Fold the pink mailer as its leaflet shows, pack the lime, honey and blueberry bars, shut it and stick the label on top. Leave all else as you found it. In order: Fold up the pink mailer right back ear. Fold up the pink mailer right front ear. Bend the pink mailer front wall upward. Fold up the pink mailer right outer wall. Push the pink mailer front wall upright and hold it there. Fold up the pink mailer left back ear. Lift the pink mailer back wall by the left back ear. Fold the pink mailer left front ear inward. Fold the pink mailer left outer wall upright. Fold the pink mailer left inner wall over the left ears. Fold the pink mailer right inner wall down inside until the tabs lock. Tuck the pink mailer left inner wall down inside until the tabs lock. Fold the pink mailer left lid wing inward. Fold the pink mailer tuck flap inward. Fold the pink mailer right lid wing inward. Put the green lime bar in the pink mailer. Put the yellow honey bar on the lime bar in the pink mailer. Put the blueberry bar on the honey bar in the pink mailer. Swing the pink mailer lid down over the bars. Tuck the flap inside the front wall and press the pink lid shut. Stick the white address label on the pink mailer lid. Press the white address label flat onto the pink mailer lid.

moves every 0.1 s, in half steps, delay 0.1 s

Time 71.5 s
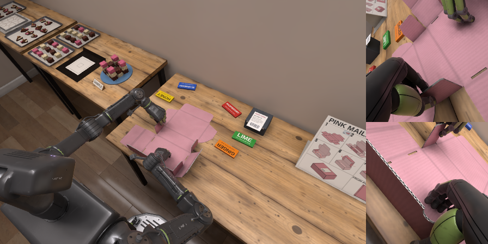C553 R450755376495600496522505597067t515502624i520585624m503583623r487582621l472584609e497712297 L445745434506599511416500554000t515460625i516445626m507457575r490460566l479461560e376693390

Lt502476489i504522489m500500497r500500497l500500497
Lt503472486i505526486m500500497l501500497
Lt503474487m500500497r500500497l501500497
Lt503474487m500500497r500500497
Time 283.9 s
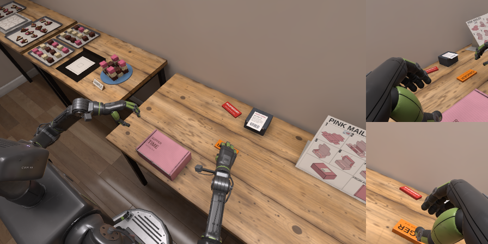C553 R527726373499579561545446571030t515524624i521570626m504570625r487570622l472573609e496701254 L424688400555582483425540447050t515486624i521421625m504420625r487420621l472418609e316701391

R528514487511520472500 L448496588499488506500
R531514486511522472500 L448496588499488506500
R529514485511522472500 L455496580500488504500
R528514487511522472500 L462496564498490504500
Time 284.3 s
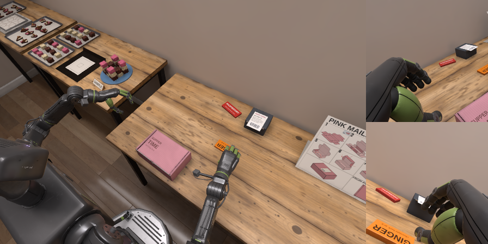C553 R534728371524571567542431559031t515524624i521570626m504570625r487570622l472573609e483715256 L413688420553584487428536440050t515486624i521421625m504420625r487420621l472418609e307693391

R528514489510520474500 L476498541499494502500
R522512491508516479500 L490498517
R513508491506510487500
R505502494503504493500
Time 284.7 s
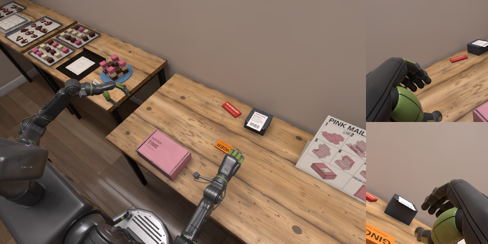C553 R541731369545560567535420548031t515524624i521570626m504570625r487570622l472572609e470725262 L408688431552585489431535437050t515486624i521421625m504420625r487420621l472418609e305691391

R501498498501502498500
L499498497
hold
B503500500
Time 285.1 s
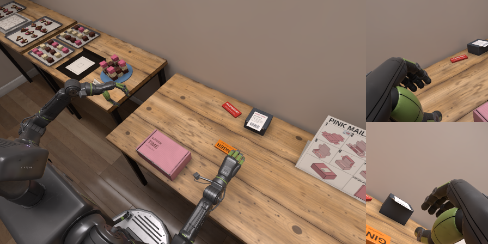C553 R542732369548558566534418546031t515524624i521570626m504570625r487570622l472572609e468726263 L408688431552585489431535437050t515486624i521421625m504420625r487420621l472418609e305691391

B511500500
B523499501
L505500504499500502500 B535498502
B544498502
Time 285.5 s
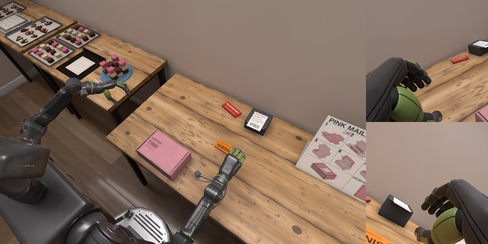C553 R544731372548557567534418546031t515524624i521570626m504570625r487570622l472572609e471726267 L410687433553584490431535437050t515486624i521421625m504420625r487420621l472418609e308691395

B550498501
L504500502 B553498502
B552498502
B548499502
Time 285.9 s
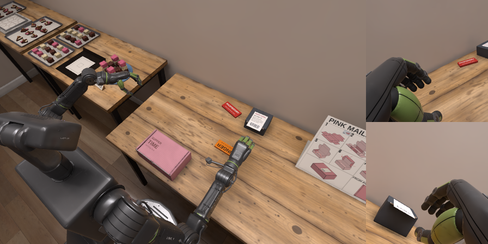C553 R558732390547558567534418547031t515524624i521570626m504570625r487570622l472572609e485726284 L424688451552585490431534436050t515486624i521421625m504420625r487420621l472418609e321691411

B542499501
B534499501
B523499501
L497496492 B511499501
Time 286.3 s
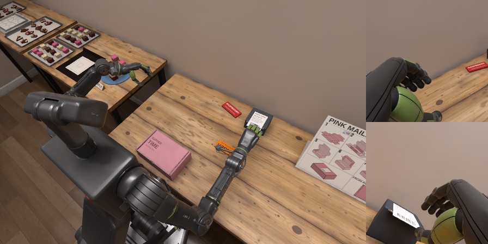C553 R569732405547558567534418547031t515524624i521570626m504570625r487570622l472572609e496726298 L435688466552585490431534436050t515486624i521421625m504420625r487420621l472418609e332690425

hold
hold
hold
hold
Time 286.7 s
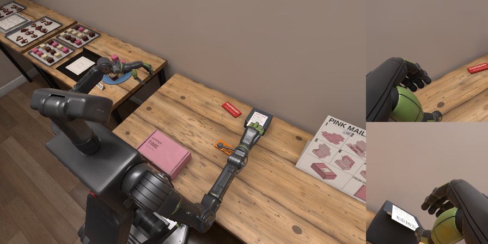C553 R571731406547557567533418547031t515524624i521570626m504570625r487570622l472572609e498726300 L436687467552585490431535436050t515486624i521421625m504420625r487420621l472418609e334690426

hold
hold
hold
hold
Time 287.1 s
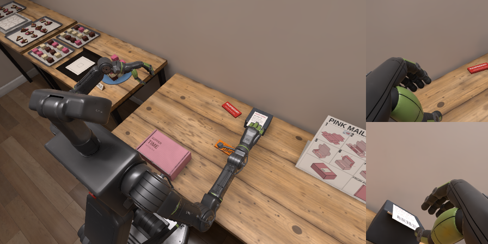C553 R571732407547558567533418547031t515524624i521570626m504570625r487570622l472572609e499726301 L437688468552585490431534436050t515486624i521421625m504420625r487420621l472418609e335691427

hold
R506526512
R514550527
R524540543
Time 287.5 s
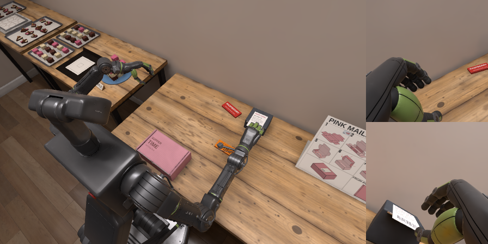C553 R571734408547557567533418547031t515524624i521570626m504570625r487570622l472572609e499726302 L436688467552585490431534436050t515486624i521421625m504420625r487420621l472418609e334691427

R531514551
R527502540
R516498521t500503500i500497500m500497500r500497500l500497500
R505498507t501504499i500497499m500499500
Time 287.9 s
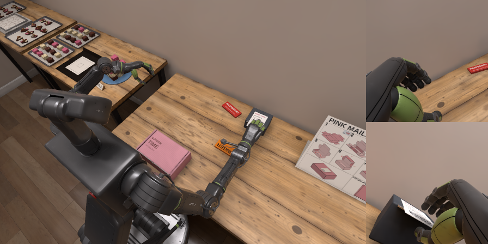C553 R577740418547557567533418547031t515524624i521570626m504570625r487570622l472572609e504722313 L436688467552585490431534436050t515486624i521421625m504420625r487420621l472418609e334691427

R499500497t500504500i500495500m500496500r500495500l500496500
R496500494500498500500t500501500i500498500m500498500l500496500
R498496495t500502500m500499500r500496500l500495500
R498494495t500502500i500495500m500496500r500495500l500495500
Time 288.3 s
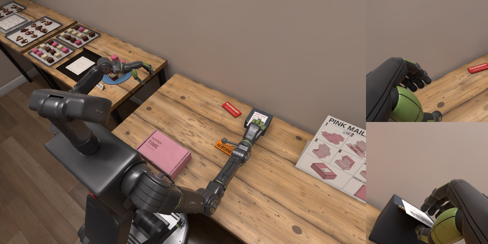C553 R578740418547557567533418547023t515528624i521565625m504567625r487566622l472568609e504722314 L436688467552585490431534436050t515486624i521421625m504420625r487420621l472418609e334691427

R496496494t500509500m500496500r500494500l500494500
Rt500503500i500495500m500495500r500495500l500495500
R498498495t500503500i500494500m500495500r500494500l500494500
R498500495t500503500i500495500m500495500r500494500l500494500
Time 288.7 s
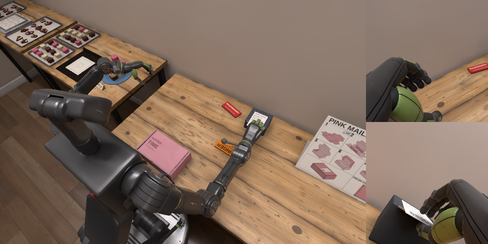C553 R577739418546558567533418547013t515533624i521561626m504563625r487559622l472561610e504722313 L436688467552585490431534436050t515486624i521421625m504420625r487420621l472418609e334691427

R498500495i500494500m500495500r500494500l500494500
Ri500494500m500495500r500495500l501495500
Rt500504500i500494500m500495500
Ri500497499m500495500
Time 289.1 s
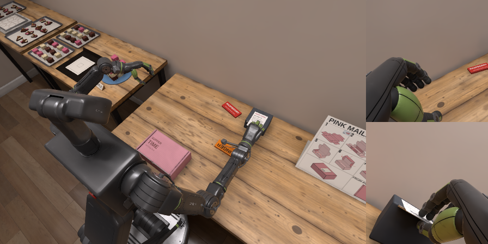C553 R577740417547557567533418547005t515536624i521555626m504557625r487553622l472555610e504722312 L436688467552585490431534436050t515486624i521421625m504420625r487420621l472418609e334691427

R500498496t500505500i500499499m500495500
R498490495t500503499i500495498m500500499r501498499l500496500
R498478495t501509497i499493498m500499499r501497499
R495460491t501513495i499491497m500498498
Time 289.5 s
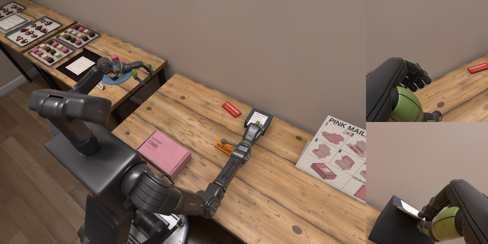C553 R577739417547557567533418547001t515537625i521551626m504553626r487552622l473552610e504722312 L436688467552585490431534436050t515486624i521421625m504420625r487420621l472418609e334691427

R493442488t502515494r500498499
R490426484t502513496i499492497m500496499
R490414484m500496498
R492410485
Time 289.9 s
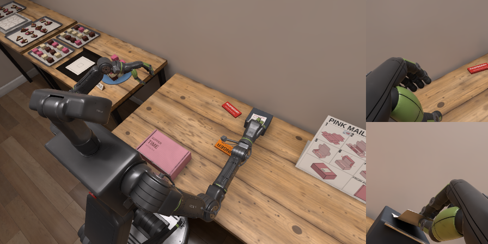C553 R576728415547557567533418547000t515540623i521550625m504553625r488549621l473549610e504722308 L436688467552585490431534436050t515486624i521421625m504420625r487420621l472418609e334691427

R493416488
R495448491
R498480495501500498500
hold
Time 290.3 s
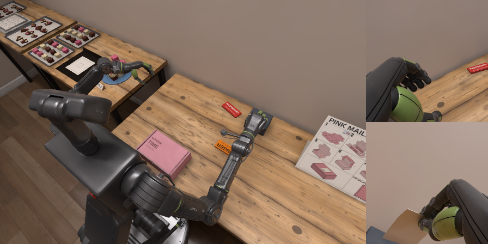C553 R574712413547558567533418547000t515540624i521550625m504553625r488548621l473549610e506721306 L436688467552585490431534436050t515486624i521421625m504420625r487420621l472418609e334691427

hold
hold
hold
hold
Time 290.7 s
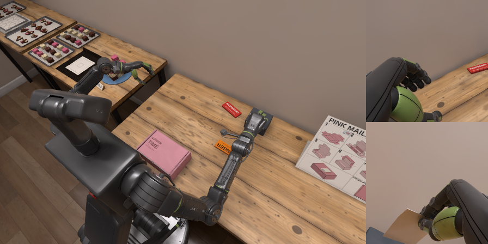C553 R574711413547557567533418547000t515540624i521550625m504553625r488548621l473549610e506721306 L436688467552585490431534436050t515486624i521421625m504420625r487420621l472418609e334691427

R497498496
hold
hold
hold
